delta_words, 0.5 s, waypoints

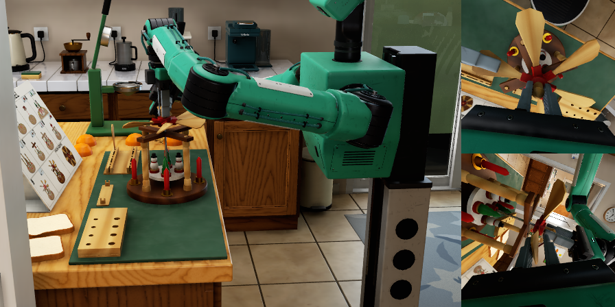R -182 418 1699, 10 12 -99, 51 -86 -5, 19. L -175 397 1612, 2 100 -1, 34 -1 -94, 20. Base. Camera 632, 0 30 95, 100 -1 0

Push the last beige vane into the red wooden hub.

R left 12 up 4 away 56 tipaway 2 cw 3 tipright 2 open 5 L right 0 tipaway 0 close 10 B500500500
